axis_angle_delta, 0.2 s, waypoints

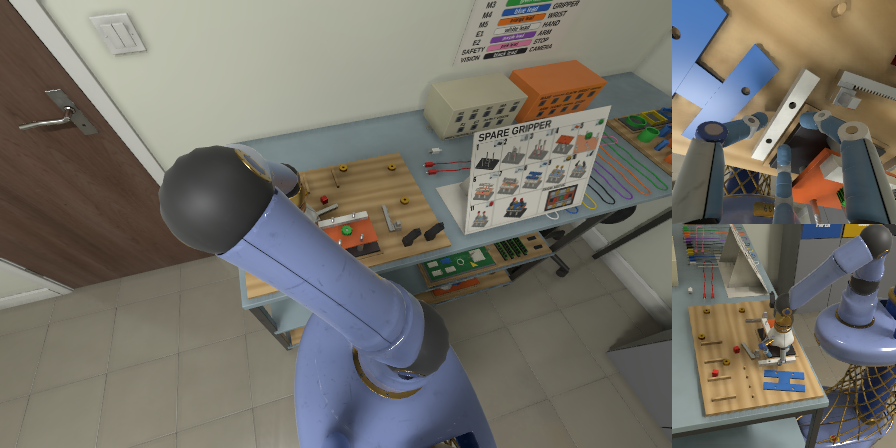R 407 106 45, 0 -12 -99, 0 -99 12, 43, tips 0 -29 147, 26 14 146, -26 15 146. Base. Head -15 57. Camera 8 133 728, 52 -14 -84, -27 -96 0

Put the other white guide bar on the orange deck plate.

position: 0.0 0.0 -1.0; rotation: 0.44 0.58 -0.69 0.6; gripper: 4.3; thumb: 0.0 0.0 0.0; index: 0.0 0.0 0.0; middle: 0.0 0.0 0.0
base: 0.0 0.0 0.0
head: 0.3 0.0
